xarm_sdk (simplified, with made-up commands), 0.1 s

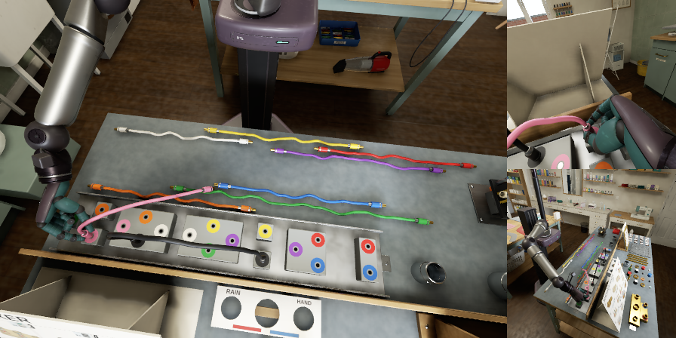R 705 -340 931, 39 61 -69, 84 -54 0, 2, tips 14 35 123, 17 58 125, 6 45 63, -10 43 55, -22 42 50. Base. Camera 747 74 1506, -41 -4 -91, -12 99 1
arm.set_servo_cartesian([704.8, -340.0, 931.3, 179.7, -46.0, 57.8])
arm.set_gripper_position(18)
arm.move_thumb(14.1, 34.6, 123.5)
arm.move_index(16.8, 58.3, 124.8)
arm.move_middle(6.1, 44.8, 62.5)
arm.move_ring(-9.8, 43.2, 55.1)
arm.move_little(-22.2, 41.6, 50.4)
base.move(0.0, 0.0, 0.0)

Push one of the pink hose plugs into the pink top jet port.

arm.set_servo_cartesian([704.8, -344.1, 926.3, 179.9, -46.0, 57.6])
arm.set_gripper_position(0)
arm.move_thumb(21.3, 69.2, 105.6)
arm.move_index(22.6, 26.4, 107.0)
arm.move_middle(6.0, 44.9, 62.8)
arm.move_ring(-9.9, 43.3, 55.0)
arm.move_little(-21.9, 41.5, 50.5)
base.move(0.1, -0.1, 0.0)
